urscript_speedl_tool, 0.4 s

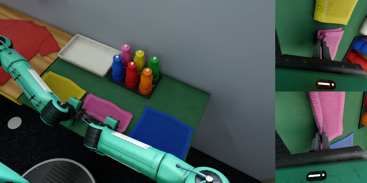R -72 813 296, 21 87 45, 41 -50 76, 7. L -223 813 379, 24 86 45, 40 -51 76, 4. Base. Camera 841, 3 86 51, 100 -4 0

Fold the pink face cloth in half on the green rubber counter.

speedl(in_tool([0.000, -0.001, 0.000, 0.00, 0.00, 0.00]), a=5) # right
rq_move(198) # right
speedl(in_tool([0.000, -0.001, 0.000, 0.00, -0.02, -0.01]), a=5) # left
rq_move(198) # left
set_base([0.000, 0.000, 0.000])
